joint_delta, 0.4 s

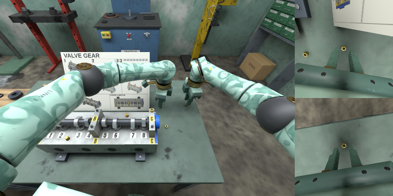R joints 83 9 -83 47 -135 99 81, 617 -111 44, 0 -1 -100, -96 -28 0, 27. L joints 88 5 -96 58 112 -93 -11, 572 31 45, 0 0 -100, 100 -4 0, 27. Torso joints 301. Base. Head 12 48. Camera 158 16 535, 65 14 -74, 21 -98 0

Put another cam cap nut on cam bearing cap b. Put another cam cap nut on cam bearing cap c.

R488497505485502486500500 L487490501481488510483500
